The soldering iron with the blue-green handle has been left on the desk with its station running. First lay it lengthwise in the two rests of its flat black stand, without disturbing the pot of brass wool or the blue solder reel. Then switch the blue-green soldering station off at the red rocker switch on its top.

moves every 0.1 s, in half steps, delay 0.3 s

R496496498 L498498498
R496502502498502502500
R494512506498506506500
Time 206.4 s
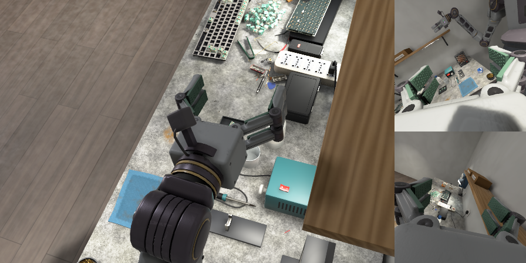C555 R503625352540508591591485461112e458709259 L357662396583507445444520419112e252712364

R489528514495514514500
R485544521491522522500 L496498500
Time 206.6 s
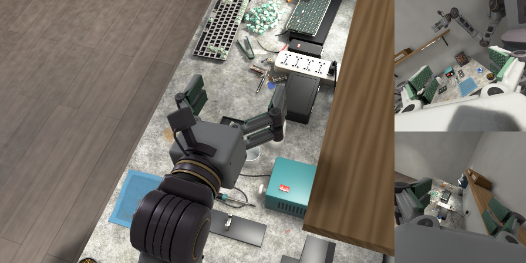C555 R503625352541509591591485461112e458709259 L357662396583508445444520419112e252712364

R483558527487526528500
R483566529487528530500
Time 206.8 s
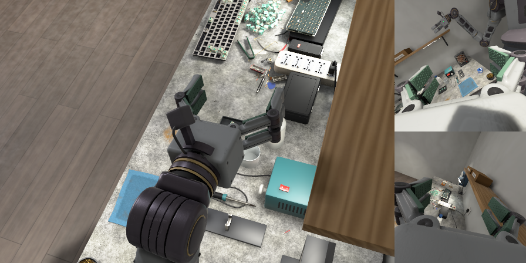C555 R503628353544512589589489457112e458709259 L357662396583508445444520419112e252712364

R481570529489530530500
R481572527489532528500
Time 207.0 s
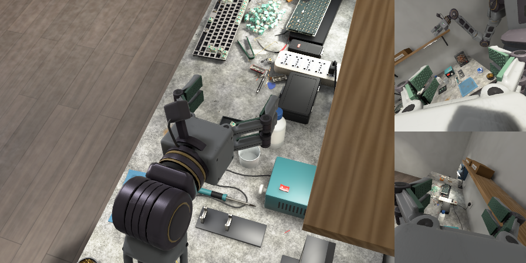C555 R501635357551521583586496448112e459709259 L357662396583508445444520419112e252712364

R481576527489532526500e522478507
R481580529491534526500e542454488
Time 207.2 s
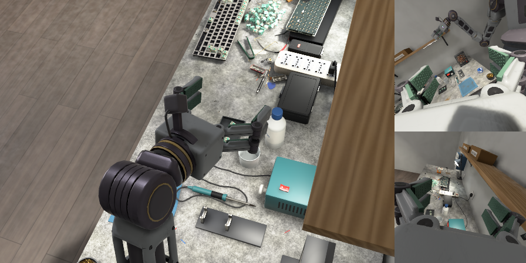C555 R500641359556528578581501441112e459708259 L357662396583508445444520419112e252712364

R481582527491534526500e557432484
R483582525491534524500e550440504
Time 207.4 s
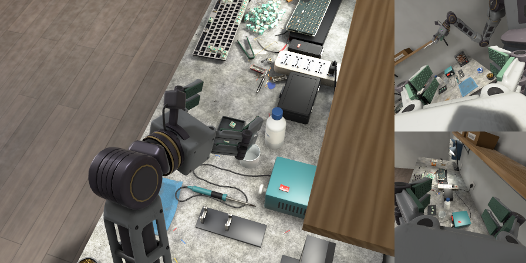C555 R497652363563540567570507429112e461706261 L357662396583508445444520419112e252712364

R485582525493532520500e541446520
R485580523493530518500e537450525
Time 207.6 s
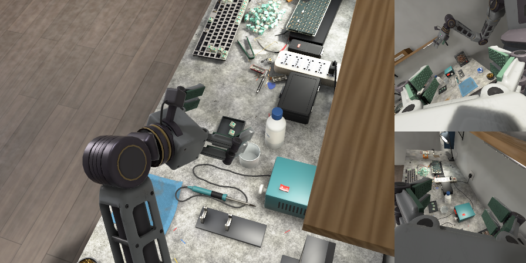C555 R495661367567548556559510420112e467699259 L357662396583508445444520419112e252712364

R485576521493530518489e529458535
R485574521493530516500e520468545
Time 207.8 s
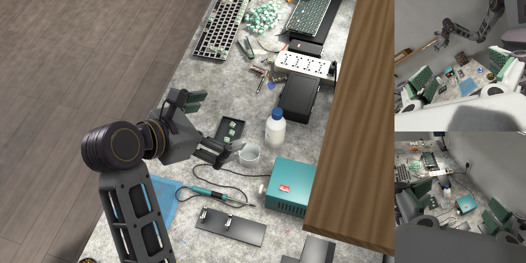C555 R494671370570554546548512413112e472693261 L357662396583508445444520419112e252712364

R485576519493530514468e512482550
R485574519495528514500e504494552
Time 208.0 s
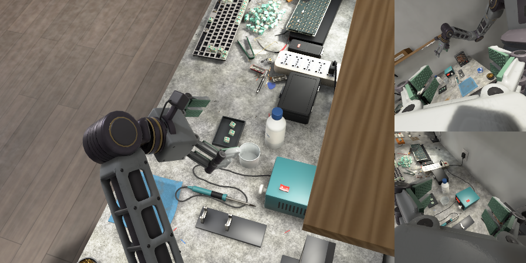C555 R493678372572558538539512409112e474690262 L357662396583508445444520419112e252712364

R485566517496524512469e498502550
R487556514496520508500e494504544
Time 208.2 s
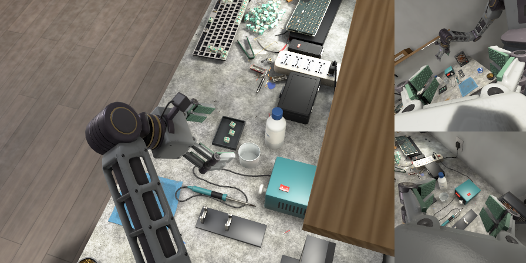C555 R491686374572563528527511404098e476686267 L357662396583508445444520419112e252711364

R490550512498518506500e493506538
R489550514498520508500e491508540
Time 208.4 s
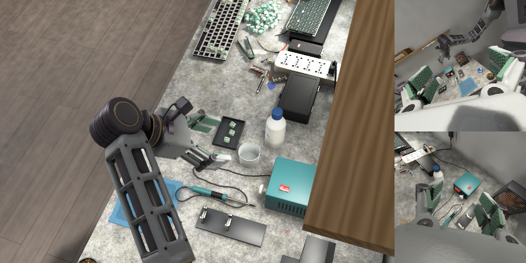C555 R489696377572567517514510401072e477686274 L357662396583508445444520419112e252712364

R487558516496522508500e488510546
R485572517496526506500e488504554
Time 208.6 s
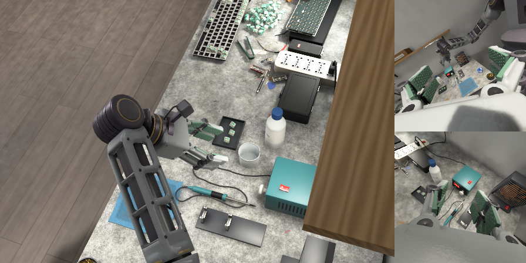C555 R488702378572569511506509401060e476686278 L357662396583508445444520419112e252712364

R485586521494530506500e488498562
R485590521494532508500e486494566 L498496498
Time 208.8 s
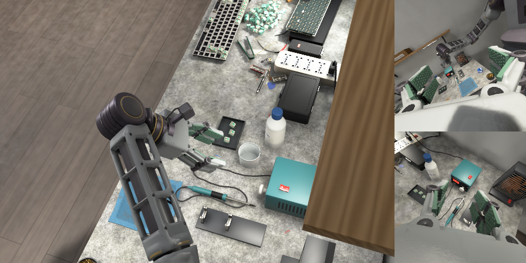C555 R488707380570571505500508400060e475687280 L357662396583508445444520419112e252712364

R483588519494532506500e482494565
R487568516496524504500e484492555
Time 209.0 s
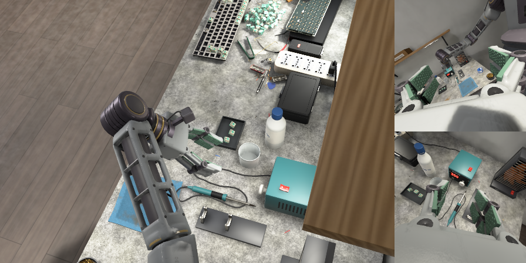C555 R486716382569572496489506401060e474687286 L357662396583508445444520419112e252712364

R492544510498516504500e489492540
R494522504500508502500e493494522
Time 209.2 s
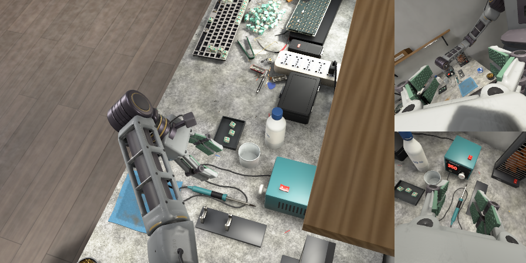C555 R485726385566574485476502403060e473686293 L357662396583508445444520419112e252712364

hold
hold
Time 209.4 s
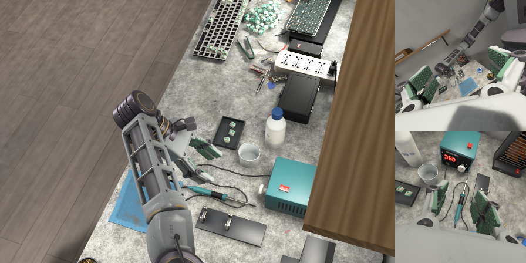C555 R484733386564574479468500405060e471686299 L357662396583508445444520419112e252712364

hold
hold
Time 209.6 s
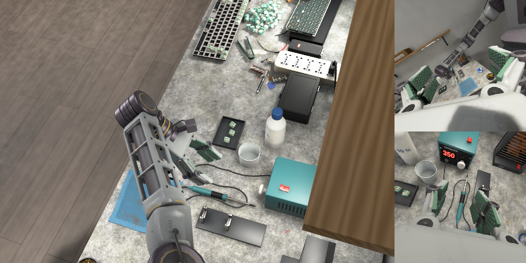C555 R483735387563574477466500406060e470685301 L357662396583507445444520419112e252711364

hold
hold
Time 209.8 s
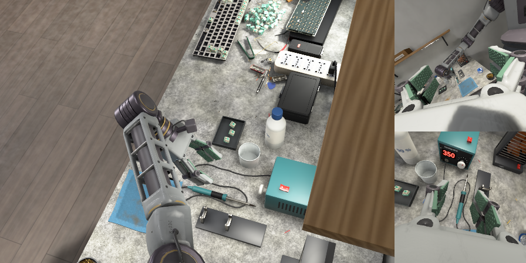C555 R483735387563574477466500406060e470685301 L357662396583508445444520419112e252711364

R498494498
hold
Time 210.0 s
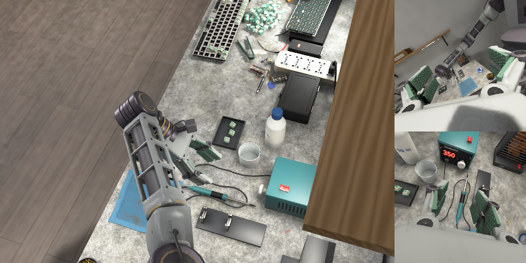C555 R483735387563574477466500406060e470685301 L357662396583508445444520419112e252711364

hold
hold
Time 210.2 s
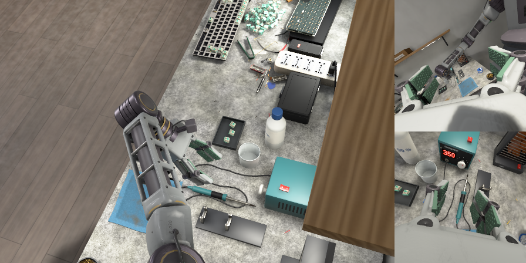C555 R483735387563574477466500406060e470685301 L357662396583508445444520419112e252711364

R504506492500500500479
R509516484500500500465e508492492
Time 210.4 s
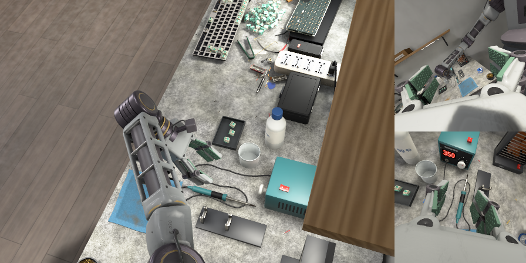C555 R483735387563574477466500406060e470685301 L357662396583508445444520419112e252711364

R515530477e514482491
R521540473e516478489
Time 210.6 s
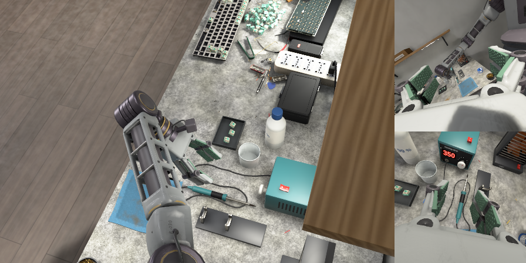C555 R483736386563574477466500406059e470685301 L357662396583507445444520419112e252711364

R521544473502502502500e512482490
R515542479e508486496
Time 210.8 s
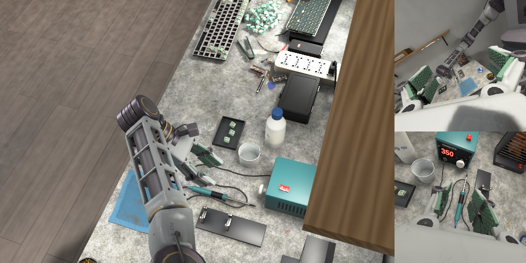C555 R485739384563574477466500406029e472683299 L357662396583507445444520419112e252712364

R508534488e504488506
R502526494e502490512
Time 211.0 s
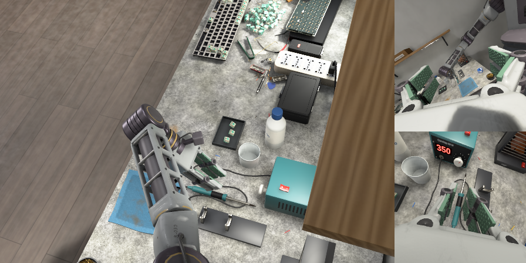C555 R488745381563574477466500406025e474681297 L357662396583508445444520419112e252712364

R500516496e500492512
R500510498e498496512
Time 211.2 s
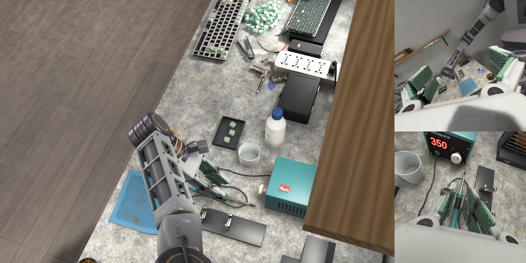C555 R489749380563575477465500406025e475679297 L357662396583508445444520419112e252712364

Re498498510
R498498498
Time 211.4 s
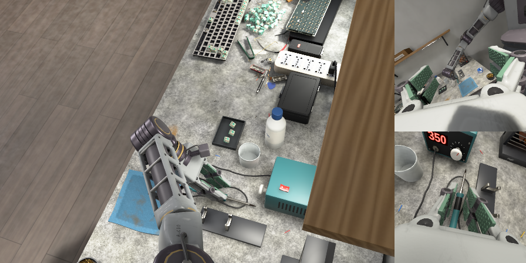C555 R489752379563574477465500406025e475678298 L357662396583508445444520419112e252712364

hold
hold
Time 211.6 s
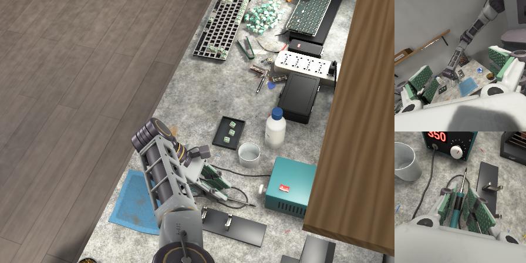C555 R489753380563575477465500406025e475678298 L357662396583508445444520419112e252712364

R498498498500500500475
hold
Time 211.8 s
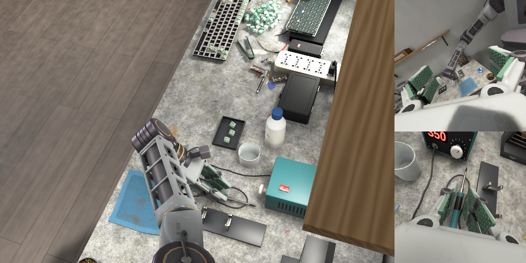C555 R489752379563575477466500406025e475677298 L357662396583508445444520419112e252712364

hold
hold
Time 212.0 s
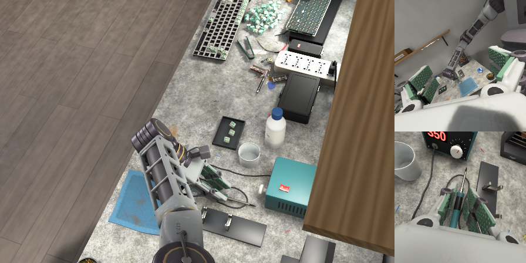C555 R489753379562575477466500406024e475677298 L357662396583508445444520419112e252712364

hold
hold
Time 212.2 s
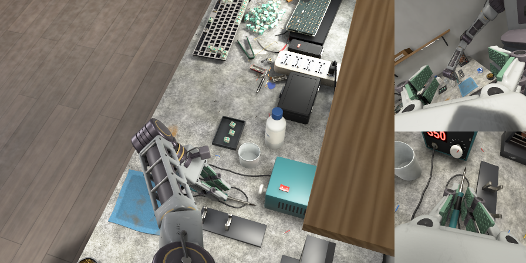C555 R489753379562575477466500406016e475678298 L357662396583508445444520419112e252712364

R498484498
R498468498
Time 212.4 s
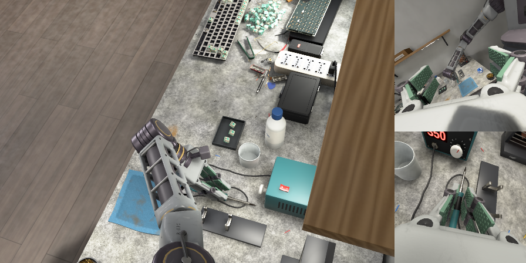C555 R489753379562575477466500406016e475678298 L357662396583508445444520419112e252712364

R498448494
R497436484498500498500
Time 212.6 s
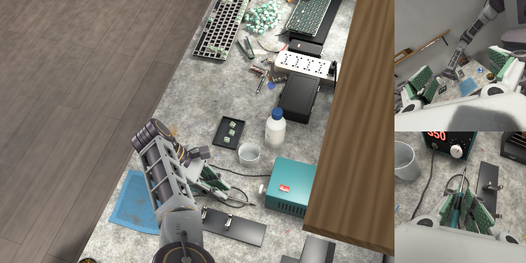C555 R489752379563575477466500406016e475677298 L357662396583508445444520419112e252712364

R495442464
R494460446500500500500
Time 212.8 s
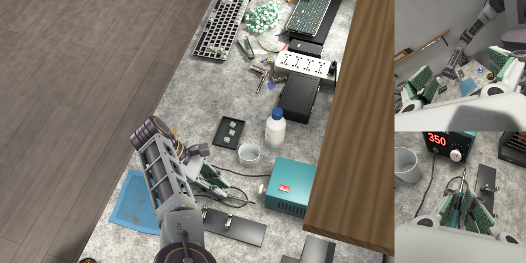C555 R489747379563575477466500406016e477675297 L357662396583508445444520419112e252712364

R498480434
R504492432
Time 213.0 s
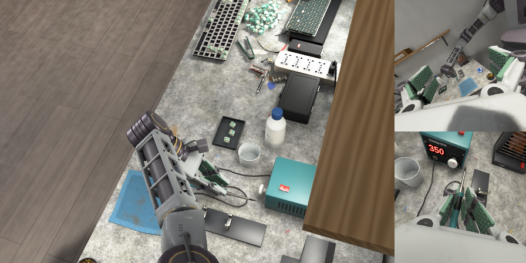C555 R489740376563574477466500406016e479673293 L357662396583507445444520419112e252712364

R508498446498500500500
R509500466
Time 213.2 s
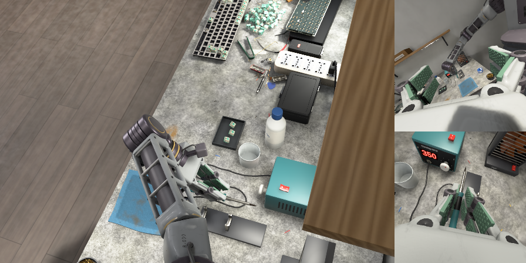C555 R488738371563574478466501406016e480672290 L357662396583507445444520419112e252712364

R505498484
hold
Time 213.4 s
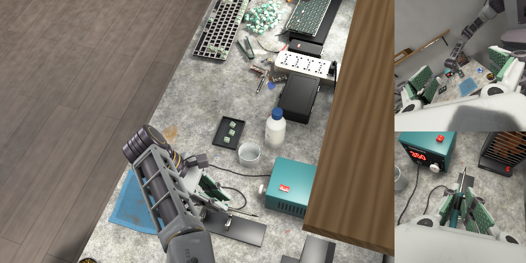C555 R489738363563574478466500406016e482670284 L357662395583508445444520419112e252712364

hold
hold
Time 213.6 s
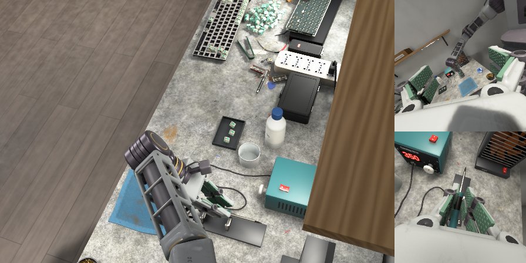C555 R491738361563574477466500406016e483669280 L357662396583508445444520419112e252712364

R498504498
R500512496
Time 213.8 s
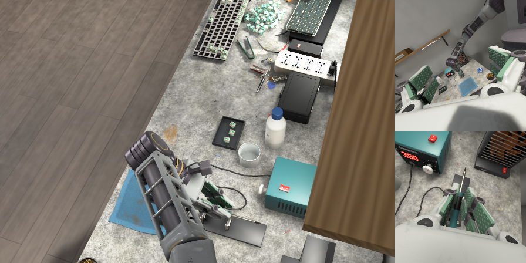C555 R491739361563574477466500406016e483669280 L357662396583508445444520419112e252712364

R500520496
R500524496
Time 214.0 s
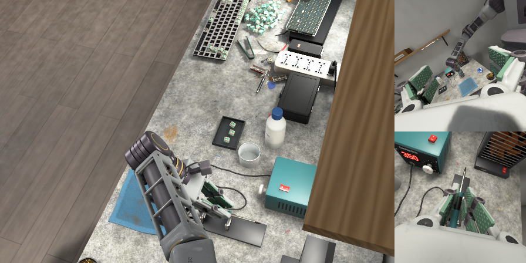C555 R491739361563574477466500406016e483669280 L357662396583508445444520419112e252712364

R500524498
R498520498
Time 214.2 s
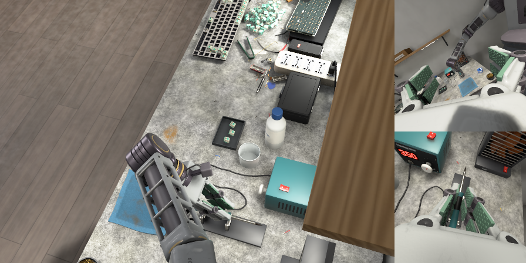C555 R491742360563574477466500406016e483670280 L357662396583508445444520419112e252712364

R498512498
R498506498502500500500
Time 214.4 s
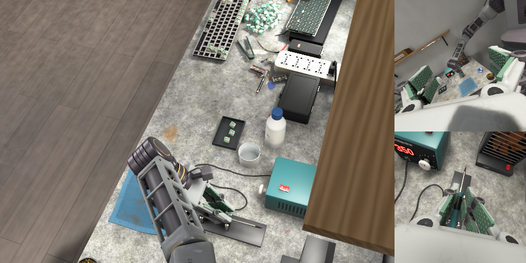C555 R491745360563574477466499406016e482671280 L357662396583508445444520419112e252712364

R498506498
hold
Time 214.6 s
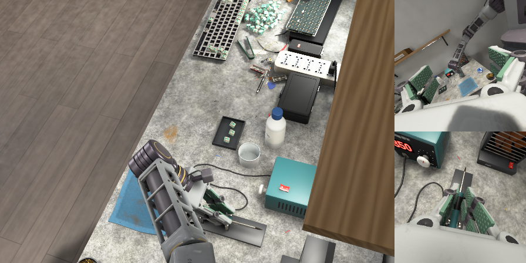C555 R491746360563574477466500406016e482671281 L357662396583508445444520419112e252712364

hold
R498506498500500500528
